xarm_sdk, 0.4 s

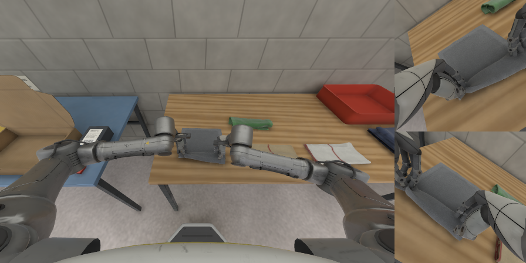R 493 -111 54, -23 13 -97, 97 6 -22, 20, tips 15 32 134, 27 69 137, 7 67 136, -12 69 131. L 506 75 49, -34 -12 -93, -94 9 34, 0, tips 19 -50 133, 27 -64 136, 7 -65 134, -11 -55 129. Base. Head 0 49. Camera 134 0 643, 66 0 -75, 0 -100 0
right.set_servo_cartesian([493.3, -110.5, 54.1, -167.1, -8.0, 91.6])
right.set_gripper_position(162)
right.move_thumb(15.5, 31.9, 134.2)
right.move_index(26.9, 69.0, 137.2)
right.move_middle(6.6, 66.7, 135.8)
right.move_ring(-11.8, 68.9, 131.4)
left.set_servo_cartesian([505.6, 75.1, 49.3, 160.2, -8.1, -92.3])
left.set_gripper_position(0)
left.move_thumb(18.5, -49.9, 133.2)
left.move_index(27.0, -64.0, 135.8)
left.move_middle(6.6, -64.6, 133.6)
left.move_ring(-11.0, -55.2, 129.1)
base.move(0.0, 0.0, 0.0)
head.move(0.1, 48.6)

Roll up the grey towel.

right.set_servo_cartesian([481.9, -109.6, 49.0, -180.3, -8.0, 91.6])
right.set_gripper_position(333)
right.move_thumb(13.4, 21.5, 133.4)
right.move_index(25.8, 79.2, 136.0)
right.move_middle(6.6, 78.0, 135.6)
right.move_ring(-11.7, 79.0, 131.4)
left.set_servo_cartesian([505.7, 75.2, 49.1, 160.1, -8.1, -92.3])
left.move_thumb(22.5, -80.1, 116.1)
left.move_index(21.7, -42.0, 126.7)
left.move_middle(5.6, -59.7, 131.8)
left.move_ring(-11.0, -55.0, 129.0)
